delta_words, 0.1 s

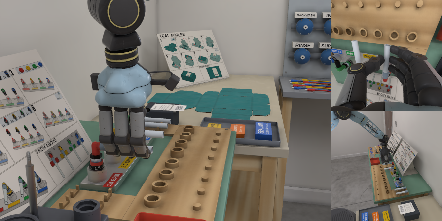R -68 282 739, 6 98 21, -21 22 -95, 9, tips 0 -17 175, 30 15 178, 0 15 178, -30 15 178. Camera 375, 0 28 96, 100 0 0

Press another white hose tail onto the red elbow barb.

R away 1 tipaway 0 close 9t500531484i500482493m500483493r500482493
